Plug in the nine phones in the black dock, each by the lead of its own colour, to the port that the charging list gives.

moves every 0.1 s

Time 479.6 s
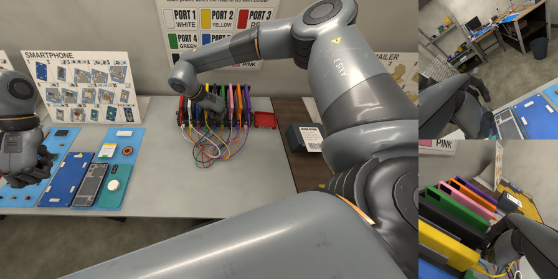C556 R506621361500600508600500492002t517538624i524557624m506556625r487540566e552534331 L388601292491600499493500600008t518471608i525437609m506456575r487460566e379519241 E483556

Rt503523491i499488496m500490495
Rt503523490i499487495r500500497
Rt503523490m500489495r500500497
Rt503524489m500489494r500500497
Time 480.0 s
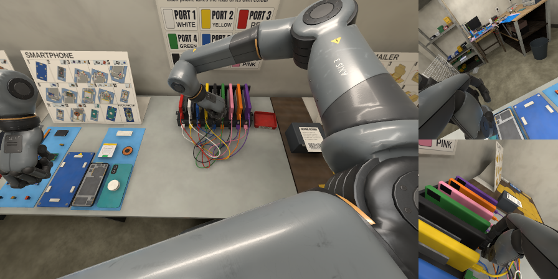C556 R506621361500600508600500492000t516540623i524557625m506555624r487540562e552534331 L388601292491600499493500600008t518471608i525437609m506456575r487460566e379519241 E483556

Ri499486494r500500497
Rt504525489m500489494r500500497
Ri499485494m500489494
R500500500501500500500t504526488r500501498
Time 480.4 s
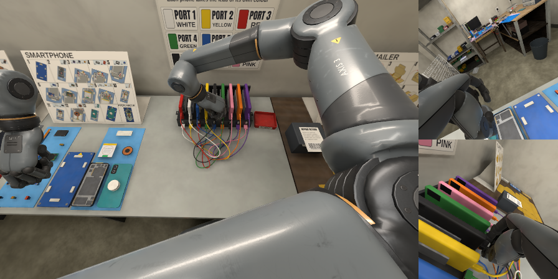C556 R506621361500600508600500492000t516540623i524557625m506554624r487540559e552534331 L388601292491600499493500600008t518471608i525437609m506456575r487460566e379519241 E483556

R500501499504501500500m500489494
R500502498508502500500t504527487i499484494m500489494r500501499
R500502498510502500500r500501499
R499502499509502499500
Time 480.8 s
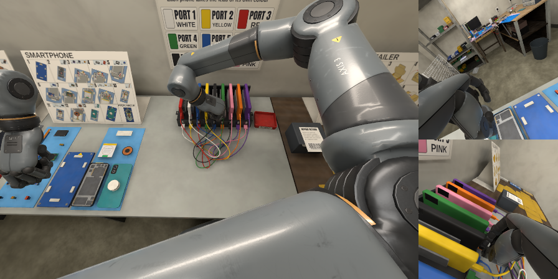C556 R506622361501598519599501490000t516541623i524557625m506553623r487541557e552533331 L388601292491600499493500600008t518471608i525437609m506456575r487460566e379519241 E483556

R499502501505501499500t504528486i499483493m500488494r500501499
R500501503502500500500t505529486
R501501504t505529485i499482492m500487493
R501500505t505530485
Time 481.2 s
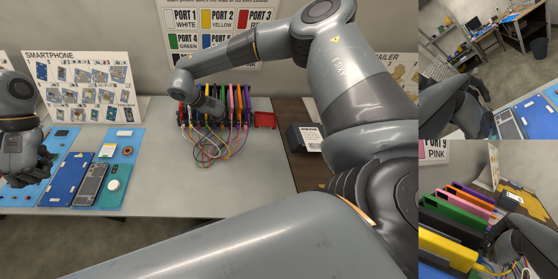C556 R506622362501597523599501489000t516541623i524557625m506553624r486542556e551533331 L388601292491600499493500600008t518471608i525437609m506456575r487460566e379519241 E483556

R500500507
R500501508
R500501508
hold
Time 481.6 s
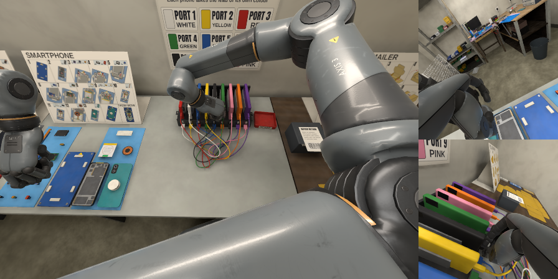C556 R506622363502597523599501489000t515541623i524557625m506553624r486542556e551533332 L388601292491600500493500600008t518471608i525437609m506456575r487460566e379519242 E483556

R501501508
hold
hold
hold
R501502509
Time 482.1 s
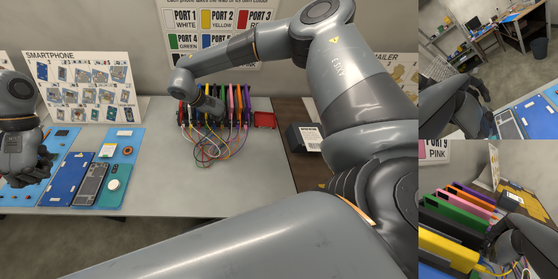C556 R506622363502597523599501489000t515541623i524557625m506553624r486542556e551533332 L388601292491600500493500600008t518471608i525437609m506456575r487460566e379519242 E483556

hold
R500502510
hold
hold
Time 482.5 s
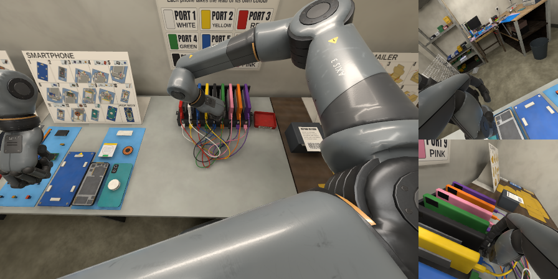C556 R506622363502597523599501489000t515541623i524557625m506553624r486542556e550534332 L388601292491600500493500600008t518471608i525437609m506456575r487460566e379519242 E483556

R500501505t505526488i499484494m500489494r500500501
R500500501500500500500t503512495i499493497m500497498r500499504
R500500501t502496500i500502499m500506500r500499505
R500500501t501490501i501506500m500509501r500497507
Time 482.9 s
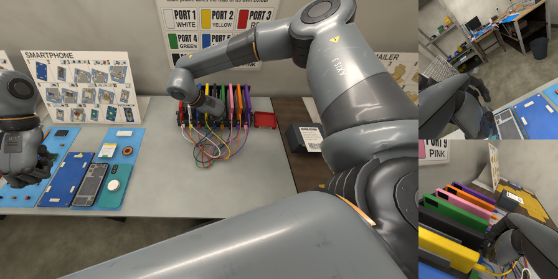C556 R506622362502597523599501489000t516541623i524558625m506554624r487542559e551533331 L388601292491600499493500600008t518471608i525437609m506456575r487460566e379519241 E483556

Rt501489501m500510502r500499507
Ri500504500m500509502
R500500500t500497500i500501499m500503500
hold
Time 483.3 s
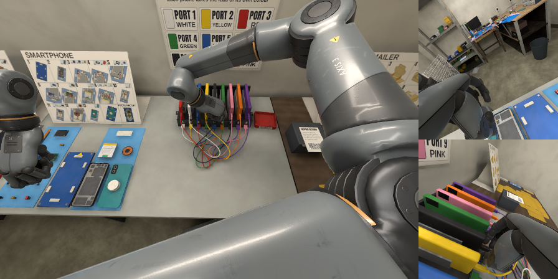C556 R506622362502597523599501489018t517530624i525564625m506565625r487540566e551533331 L388601292491600499493500600008t518471608i525437609m506456575r487460566e379519241 E483556

Ri500499500m500499500
Rm500499500
R500497499
R500495499m500499500
R500491498
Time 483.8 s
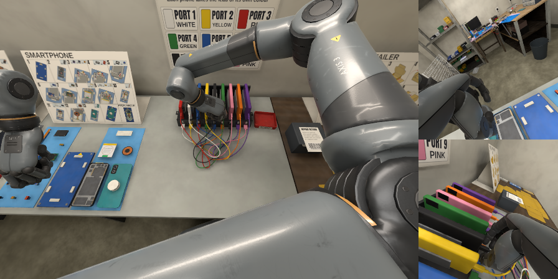C556 R506621362502597523599501489017t517530624i525563624m506564625r487540567e551533331 L388601292491600499493500600008t518471608i525437609m506456575r487460566e379519241 E483556

R500488496
R500487496
R500489496
R500492497
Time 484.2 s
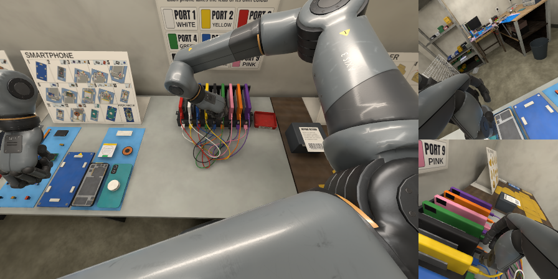C556 R506616360502597523599501489016t517530624i525563624m506563625r487540567e552530330 L388601292491600499493500600008t518471608i525437609m506456575r487460566e379519241 E483556

R500495498
hold
hold
hold
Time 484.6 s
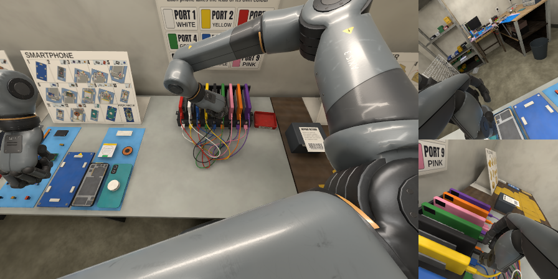C556 R506614360502597523599501489016t517530624i525563624m506563625r487540567e553529330 L388601292491600499493500600008t518471608i525437609m506456575r487460566e379519241 E483556

R505499500t500501500
R511497498
R521495495500503501500
R529493493500506501500e525490494
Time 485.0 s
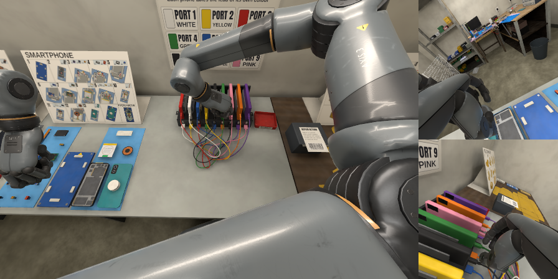C556 R512613358502597523599502486015t517531624i525563624m506563625r487540567e558528329 L388601292491600499493500600008t518471608i525437609m506456575r487460566e379519241 E483556

R534492489499512501500
R536492486498519501500
R537493485498522501500
R537494484498523501500
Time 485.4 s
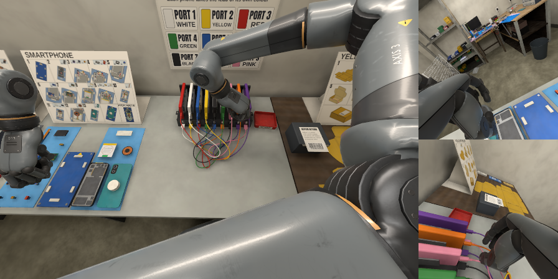C556 R528609352506598520591503460015t517531624i525563624m506563625r487540567e571525325 L388601292491600499493500600008t518471608i525437609m506456575r487460566e379519241 E483556

R537495483498524502500
R536495482498524502500
R537495482497524501500
R537496483497524501500
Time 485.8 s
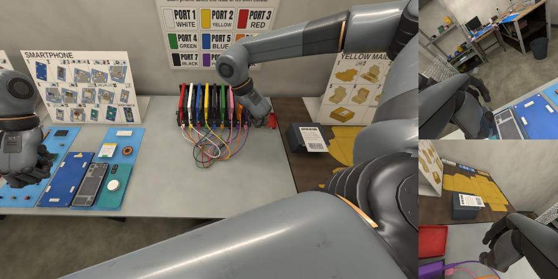C556 R544607344509599514571504430015t517531624i525563624m506563625r487540567e586525318 L388601292491600499493500600008t518471608i525437609m506456575r487460566e379519241 E483556

R537498483498524502500
R537499484498523502500
R538499483498523502500
R538500484498524501500
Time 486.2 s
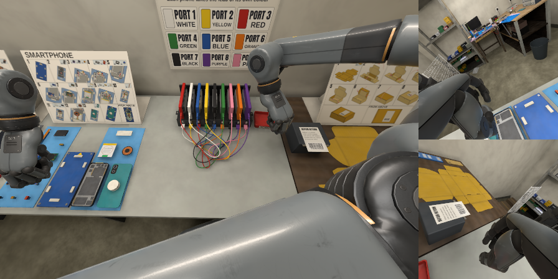C556 R560606337510599509542504409015t517531624i525563624m506563625r487540567e601525306 L388601292491600499493500600008t518471608i525437609m506456575r487460566e379519241 E483556

R537501484498524501500
R537502483498523502500
R536502482498523502500
R536502481498523501500
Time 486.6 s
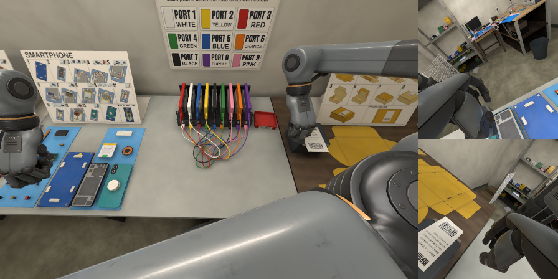C556 R576607329510600502507502400015t517531624i525563624m506563625r487540567e611526292 L388601292491600499493500600008t518471608i525437609m506456575r487460566e379519241 E483556

R534502480498519501500
R532503479499514501500
R525502479499508501500
R518501481
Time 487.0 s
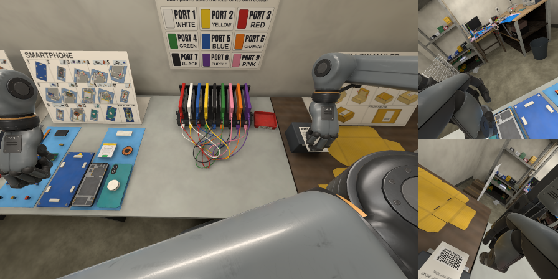C556 R588608320508600499489500401015t517531624i525563624m506563625r487540567e617527277 L388601292491600499493500600008t518471608i525437609m506456575r487460566e379519241 E483556

R511501487
R505500492
R502500496
hold
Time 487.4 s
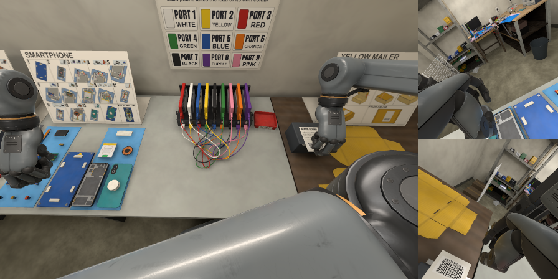C556 R591608317508600499490500401015t517531624i525563624m506563625r487540567e618526272 L388601292491600499493500600008t518471608i525437609m506456575r487460566e379519241 E483556

hold
hold
hold
hold
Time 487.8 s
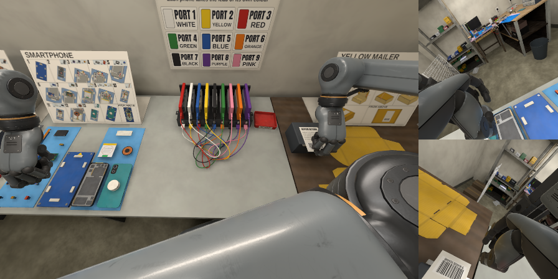C556 R591608317508600499490500401015t517531624i525563624m506563625r487540567e618526272 L388601292491600499493500600008t518471608i525437609m506456575r487460566e379519241 E483556

hold
hold
hold
hold
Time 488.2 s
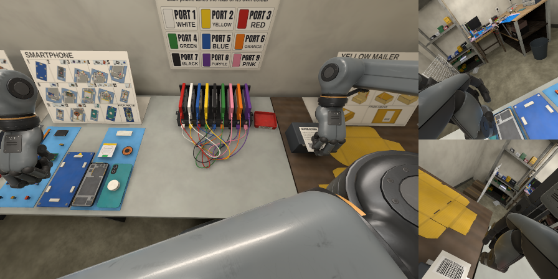C556 R591608317508600499490500401015t517531624i525563624m506563625r487540567e618526272 L388601292491600499493500600008t518471608i525437609m506456575r487460566e379519241 E483556

done
